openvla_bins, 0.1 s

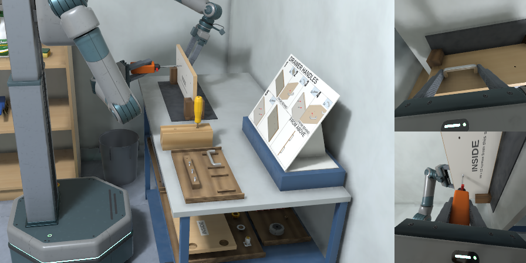R -222 -299 2268, 77 -38 51, -7 75 66, 42. L -47 -330 2335, -45 83 32, 19 44 -88, 105. Base. Camera 902, 3 -89 -45

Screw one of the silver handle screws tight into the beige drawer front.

130 128 128 128 128 128 63 128 128 128 128 128 128 190 128 128 128
